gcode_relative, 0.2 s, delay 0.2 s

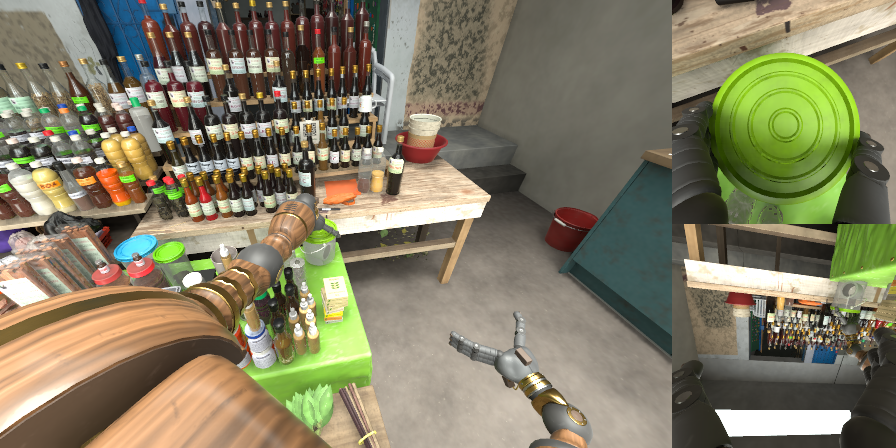R 674 -70 158, 66 75 -5, -75 64 -18, 126, tips 0 -97 129, 23 97 132, 0 96 133, -23 97 132. L 759 565 138, 44 17 -88, 34 -94 -1, 126, tips 0 87 138, 23 -82 142, 0 -84 141, -23 -79 143. Camera 124 48 805, 66 44 -61, 56 -83 0

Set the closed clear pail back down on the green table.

T1 G91 G1 X1.1 Y-2.2 Z0.0 A0.0 B0.0 C-0.1 S126.1
T2 G91 G1 X2.9 Y-2.2 Z0.2 A0.0 B0.0 C-0.1 S126.1
T2 M100 (thumb) 0.0 5.0 -3.8
T2 M100 (index) 0.0 -5.6 -4.2
T2 M100 (middle) 0.0 -4.8 -3.9
T2 M100 (ring) 0.0 -6.6 -4.2
